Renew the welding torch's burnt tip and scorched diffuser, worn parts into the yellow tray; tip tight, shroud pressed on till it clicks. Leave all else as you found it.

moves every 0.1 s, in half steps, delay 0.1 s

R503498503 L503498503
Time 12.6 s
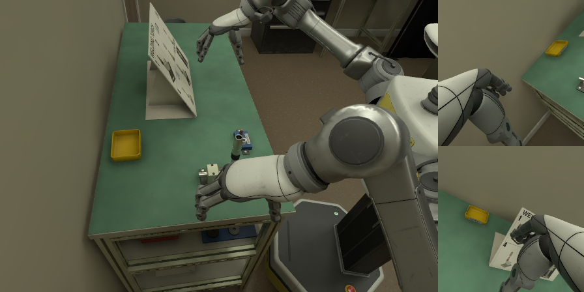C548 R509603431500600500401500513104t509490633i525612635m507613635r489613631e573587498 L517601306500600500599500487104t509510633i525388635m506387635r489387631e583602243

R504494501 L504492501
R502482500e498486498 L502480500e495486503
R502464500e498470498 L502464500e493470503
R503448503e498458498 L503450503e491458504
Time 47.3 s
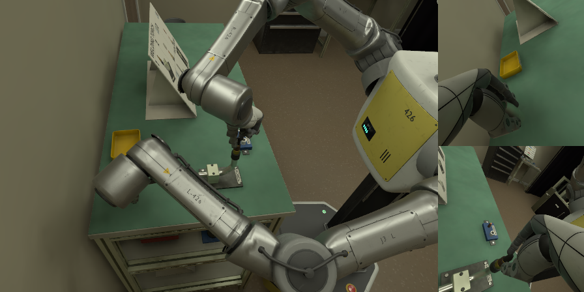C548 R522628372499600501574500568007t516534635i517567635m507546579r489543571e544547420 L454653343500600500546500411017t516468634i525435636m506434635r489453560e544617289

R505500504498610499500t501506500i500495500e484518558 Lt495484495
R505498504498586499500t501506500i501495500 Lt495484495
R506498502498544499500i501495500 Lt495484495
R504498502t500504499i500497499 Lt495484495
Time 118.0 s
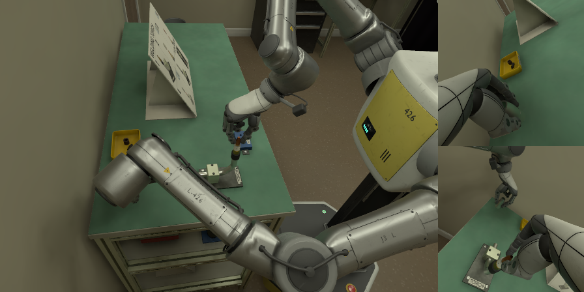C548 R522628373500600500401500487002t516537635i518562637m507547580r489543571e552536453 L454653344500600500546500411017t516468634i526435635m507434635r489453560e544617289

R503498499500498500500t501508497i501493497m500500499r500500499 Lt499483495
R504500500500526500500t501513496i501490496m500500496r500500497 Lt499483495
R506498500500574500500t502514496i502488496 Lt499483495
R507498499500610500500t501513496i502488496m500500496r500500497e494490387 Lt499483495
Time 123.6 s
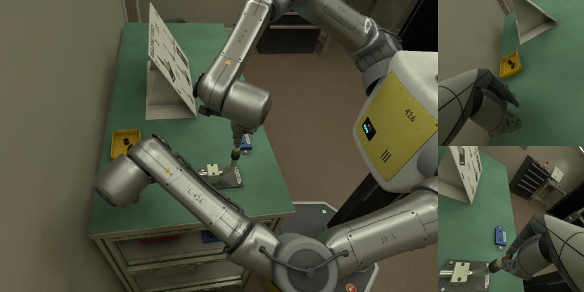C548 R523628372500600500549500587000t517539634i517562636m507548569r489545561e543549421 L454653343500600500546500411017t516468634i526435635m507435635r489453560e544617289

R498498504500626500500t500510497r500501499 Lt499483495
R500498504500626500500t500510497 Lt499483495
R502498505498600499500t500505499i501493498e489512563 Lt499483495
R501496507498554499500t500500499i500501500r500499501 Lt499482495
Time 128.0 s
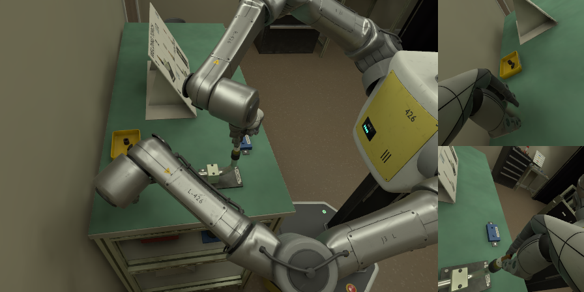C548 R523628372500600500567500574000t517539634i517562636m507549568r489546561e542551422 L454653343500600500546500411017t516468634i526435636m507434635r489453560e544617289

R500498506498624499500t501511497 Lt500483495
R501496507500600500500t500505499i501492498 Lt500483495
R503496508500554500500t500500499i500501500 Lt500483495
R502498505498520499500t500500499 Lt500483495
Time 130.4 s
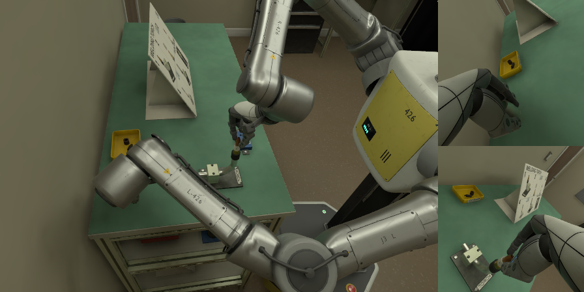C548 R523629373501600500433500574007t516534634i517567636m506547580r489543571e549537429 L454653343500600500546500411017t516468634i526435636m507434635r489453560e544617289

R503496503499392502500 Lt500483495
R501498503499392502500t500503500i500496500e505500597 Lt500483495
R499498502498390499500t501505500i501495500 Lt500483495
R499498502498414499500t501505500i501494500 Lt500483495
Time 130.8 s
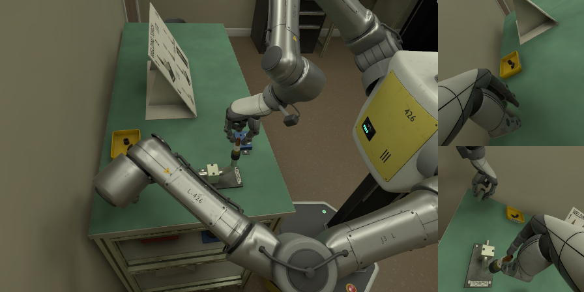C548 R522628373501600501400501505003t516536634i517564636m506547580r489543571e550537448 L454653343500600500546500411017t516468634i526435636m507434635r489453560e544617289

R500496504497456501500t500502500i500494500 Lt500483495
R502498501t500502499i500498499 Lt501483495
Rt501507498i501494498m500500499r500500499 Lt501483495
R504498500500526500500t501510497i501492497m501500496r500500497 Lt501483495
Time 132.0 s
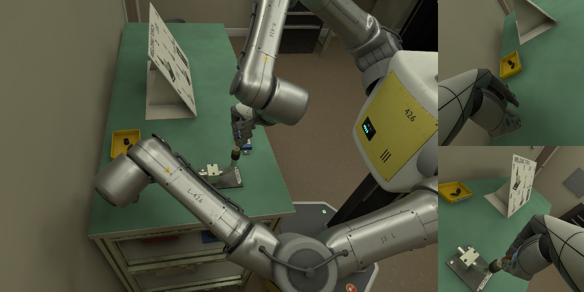C548 R523628373500600499485501599000t517538634i517562635m507548571r489544563e546543422 L454653343500600500546500411017t516468634i526435636m507434635r489453560e544617289

R498498499500624500500t501511497m500500497r500501498 Lt501483495
R497498501501624498500t500510497m500501498e474548504 Lt501483495
R499498502501624498500t500509497r500501499 Lt501483495
R500498504500624500500t500509497m500501499r500502499 Lt501483495
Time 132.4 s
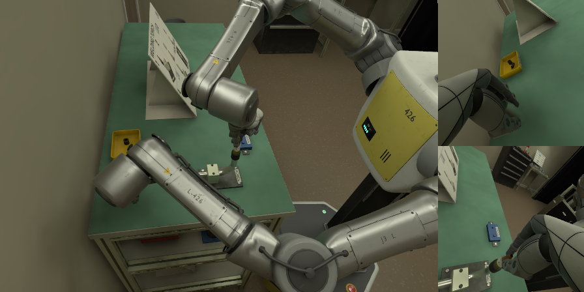C548 R523628372500600501567500574000t517539634i517563636m507548568r489545561e542551422 L454653343500600500546500411017t516468634i526435636m507434635r489453560e544617289

R502498505497624501500t500509497 Lt501483495
R504496506498600499500t500505498i501493498r499500500e491512563 Lt501483495
R504496506499554497500t500501500i500501500r500499501 Lt501483495
R503496503498518499500t500501500m500499501 Lt501483495
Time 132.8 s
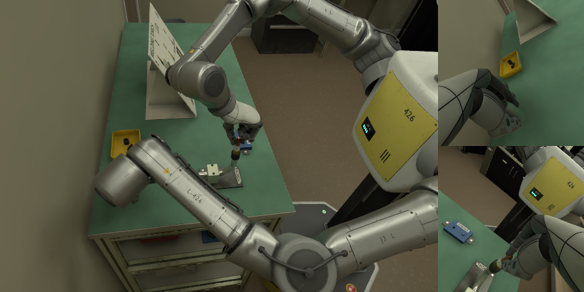C548 R523628373500600501599500516002t516537634i517562635m507549568r489546560e540553433 L454653343500600500546500411017t516468634i526435636m507434635r489453560e544617288

Rt500501500i500502500 Lt501483495
Rt500500499 Lt501483495
Ri500502500 Lt501483495
Rt500498499i500503500 Lt501483495
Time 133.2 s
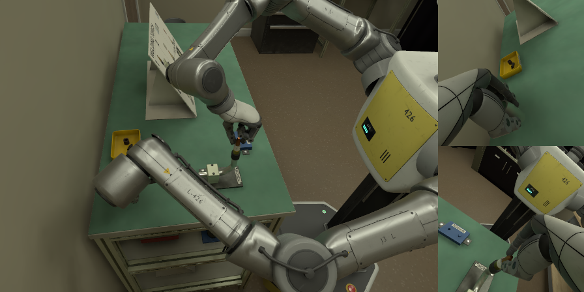C548 R523628373500600500599500515004t516536634i517564635m507548569r489546561e540553434 L454653343500600500546500411017t516468634i526435636m507434635r489453560e544617288

Ri499503500 Lt501483495i498511496
Lt501483495
R502498501500474500500m500499503r500498504 Lt501483495
R500500500500428500500t500499501m500497505r500499506 Lt501483495
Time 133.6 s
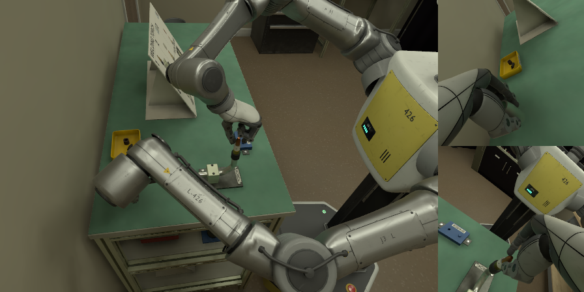C548 R523628373500600500598500521007t516535634i517567635m507548569r489545562e540553433 L454653343500600500546500411017t516468634i526435635m507434635r489453560e544617288

R499500497500392500500m500499507r500499506e507496427 Lt501483495
R502498496501378503500r500499506 Lt501483495
R505496498501376503500 Lt501483495
R506496500502378501500m499500502 Lt501483495
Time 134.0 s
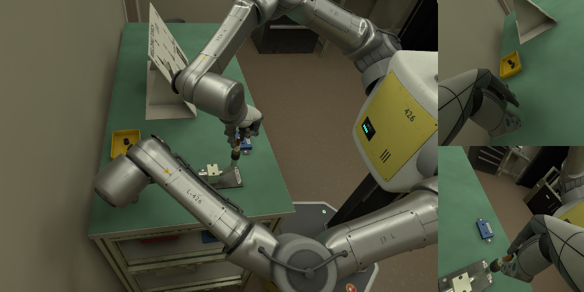C548 R522628372500600499552501586007t516534635i517568636m507546576r489543570e542550422 L454653343500600500546500411017t516468634i526435635m507434635r489453560e544617289

R505498504502378501500m499500502r500500501e523462486 Lt501483495
R503498503501376503500m500500502 Lt501483495
R503496503501376503500m500500502 Lt501483495
R503496503501376503500m500501502 Lt501483495
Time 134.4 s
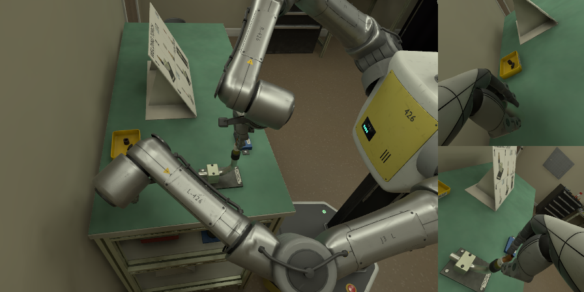C548 R523628372501600500467501594007t516534635i517568636m507546578r489543571e547541424 L454653343500600500546500411017t516468634i526435635m507434635r489453560e544617289

R502498505499376502500t501504500i501496500m500501502e516468565 Lt501483495
R498496504499378502500t501506500i501495500 Lt501483495
R500494504499404502500i500495500 Lt501483495
R500496504499450502500t500501500i500495500 Lt501483495
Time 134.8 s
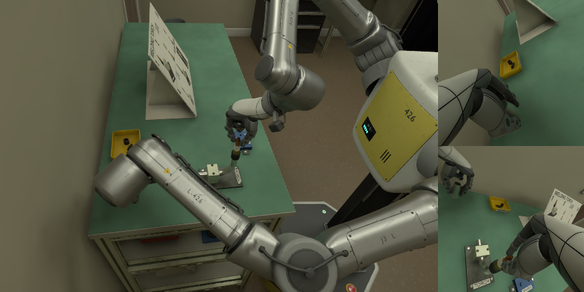C548 R522628373500600500408500540002t516537635i517563636m507547580r489543571e550536438 L454653343500600500546500411017t516468634i526435635m507434635r489453560e544617289

R501498503i500495500 Lt501483495
Rt501506498i501497499 Lt501483495
R504500500500526500500t501512497i501494498m500500497r500500498 Lt501483495
R505500498500572500500t501513497i501493497r500500497 Lt501483495
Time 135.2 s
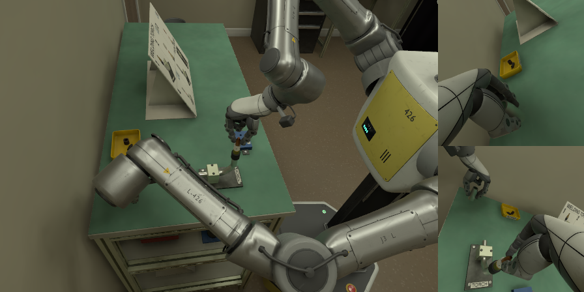C548 R522628373500600500406500535001t516537635i517561636m507547580r489543571e550536440 L454653343500600500546500411017t516468634i526435635m507434635r489453560e544617289

R505498498500608500500t501511497i501492497m500500496r500500497e489518413 Lt501483495
R503498497500620500500t501510497m500500497r500500497 Lt501483495
R501498498500622500500t501509497m500500497r500500497 Lt501483495
R500498500500622500500t501509497m500500497r500500497 Lt501483495
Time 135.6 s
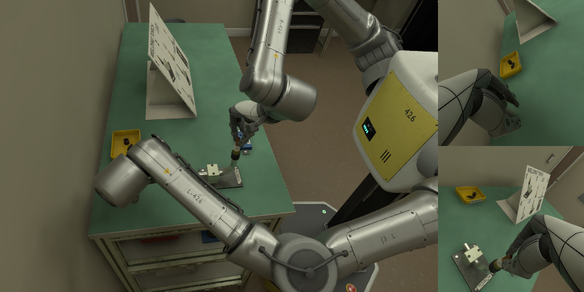C548 R523628373500600499466500594000t517539635i517563636m507547575r489544566e547541424 L454653343500600500546500411017t516468634i526435635m507434635r489453560e544617289

R500498500500622500500e476548468 Lt501483495
R502500501501622498500t501509498m500500497r500501497 Lt501483495
R502500501500622500500t500509498m500500497r500501497 Lt501483495
R501500503498622499500t500508498m500500497e476542527 Lt501483495
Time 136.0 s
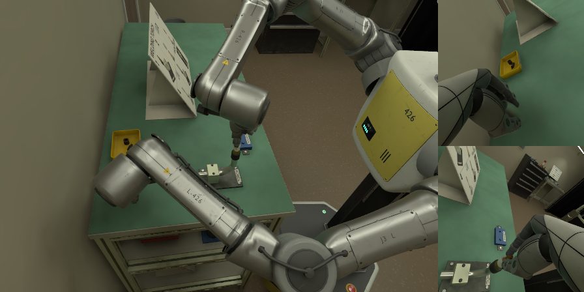C548 R522628373499600500551500586000t517540635i517563636m507548571r489544563e542550421 L454653343500600500546500411017t516468634i526435635m507434635r489453560e544617289

R504498502498622499500t500508498m500500497r500501498 Lt501483495
R508498501498622499500t500508497m500501497 Lt501483495
R508498501498596499500t500504499i500495499m500500499 Lt501483495
R506498500499550497500t500501500i500501500m500500502r500499501 Lt501483495
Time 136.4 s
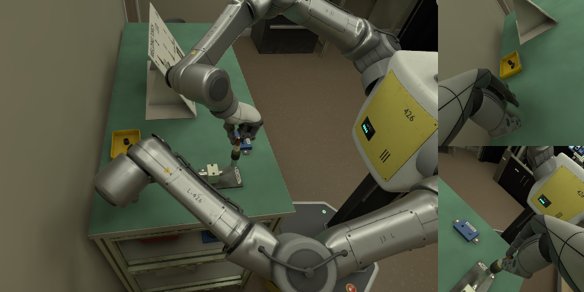C548 R523628373499600501598501521001t516538635i517561636m507548568r489545561e540554433 L454653343500600500546500411017t516468634i526435635m507434635r489453560e544617288

R504498502498516499500t500501500 Lt501483495
Ri500502500 Lt501483495
Rt500501499i500502500 Lt501483495
Rt500500499 Lt501483495
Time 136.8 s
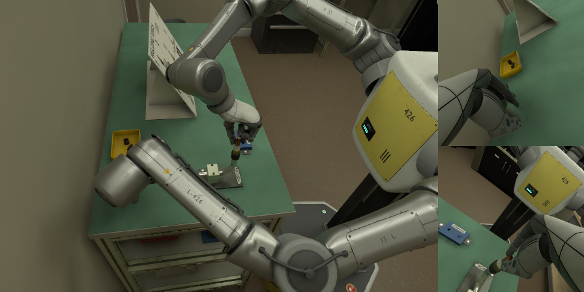C548 R523628373500600500599500514003t516536635i517564636m507548571r489544562e539554435 L454653343500600500546500411017t516468634i526435635m507434635r489453560e544617288

Rt499497499i499505500r500500501 Lt501483495
Rt499497499i499503500m500498504r500499505 Lt501483495
Rm500499505r500499506 Lt501483495
R502500501500476500500t500499500m500501505r500499506 Lt501483495i497511496
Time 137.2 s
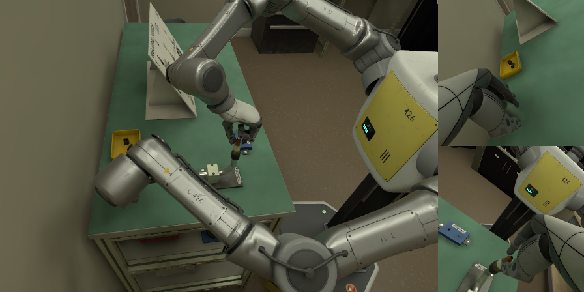C548 R523628373500600500599500514007t516533634i517567636m507546574r489543566e539554435 L454653343500600500546500411017t516468634i526435635m507434635r489453560e544617288

R502500501500436500500t500501500m499501504r500500504e501502446 Lt501483495
R503500499500404500500r500500503 Lt501483495
R503498499502392501500m500500502 Lt501483495i498511496
R504498502502414501500t500503500i500496500m500500503 Lt501483495
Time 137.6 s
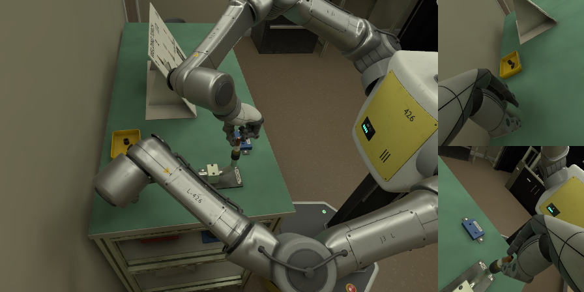C548 R523629373500600499581500559007t516534634i517567636m507547578r489543571e540553428 L454653343500600500546500411017t516468634i525435636m507434635r489453560e544617289

R503496503502456501500t501504500i501494500 Lt501483495
Rt501504500i501494500 Lt501483495
Rt500499500i501494500 Lt501483495
Rt500501500i500498500 Lt501483495
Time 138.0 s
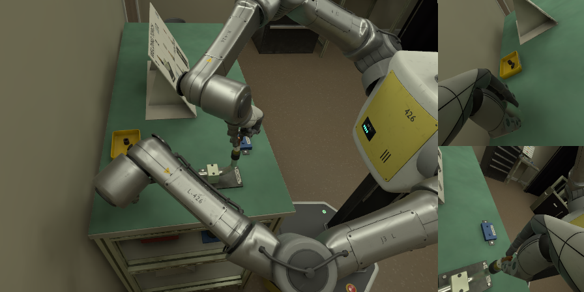C548 R523628373500600500560500580002t516536635i517562636m507547580r489543571e542551423 L454653343500600500546500411017t516468634i525435636m507434635r489453560e544617289

Rt502517494i503483493m500500498r500501499 Lt501483495
Rt504533486i506468483m500500496r500500497 Lt500483495
Rt506542477i509459473r500500497 Lt500483495
Rt505541478i508460474m500500497r500500497 Lt500483495
Rt506541478m500500497r500500497 Lt500483495
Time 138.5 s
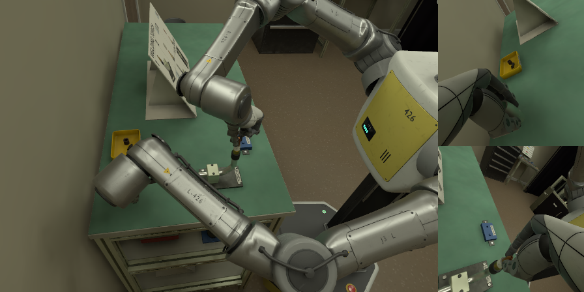C548 R523628373500600500560500580000t517538634i518560635m507547577r489543568e542552423 L454653343500600500546500411017t516468634i525435635m507434635r489453560e544617289

Rt505541478m500500497r500500497 Lt500483495
Rt505541478m500500497r500501497 Lt500483495
Rt505541478m500500497r500501497 Lt500483495
R502498501500510500500t505541478m500500497r500501497 Lt500483495
